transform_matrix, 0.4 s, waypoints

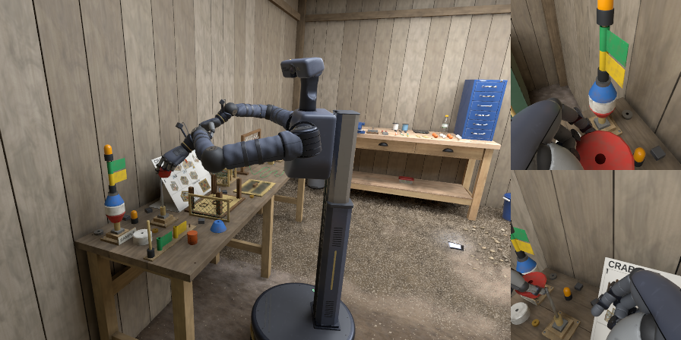R 539 -154 1134, 6 64 -77, 100 -9 0, 22, tips 15 21 125, 15 73 126, 6 44 74, -10 40 66, -22 39 60. L 671 44 1032, 51 -26 -82, -43 -90 2, 46, tips 15 -4 124, 15 -85 125, 6 -45 63, -10 -43 56, -22 -42 51. Base. Camera 168 1302 1428, 7 -95 -29, -100 -8 2
right matrix: 0.071 0.996 0.060 0.539 0.765 -0.092 0.638 -0.154 0.641 0.000 -0.768 1.134; gripper: 0.022; thumb: 0.015 0.021 0.125; index: 0.015 0.073 0.126; middle: 0.006 0.044 0.074; ring: -0.010 0.040 0.066; little: -0.022 0.039 0.060
left matrix: 0.746 -0.432 0.507 0.671 -0.343 -0.902 -0.263 0.044 0.571 0.022 -0.821 1.032; gripper: 0.046; thumb: 0.015 -0.004 0.124; index: 0.015 -0.085 0.125; middle: 0.006 -0.045 0.063; ring: -0.010 -0.043 0.056; little: -0.022 -0.042 0.051
base: 0.000 0.000 0.000

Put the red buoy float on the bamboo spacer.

right matrix: 0.070 0.996 0.059 0.539 0.764 -0.092 0.638 -0.154 0.641 0.000 -0.768 1.134; gripper: 0.021; index: 0.016 0.074 0.126; ring: -0.010 0.041 0.066; little: -0.021 0.039 0.060
left matrix: 0.764 -0.408 0.500 0.692 -0.317 -0.912 -0.258 0.032 0.562 0.039 -0.826 1.027; gripper: 0.030; thumb: 0.015 -0.022 0.124; index: 0.016 -0.067 0.124; ring: -0.011 -0.043 0.055; little: -0.021 -0.041 0.051
base: 0.000 0.000 -0.001
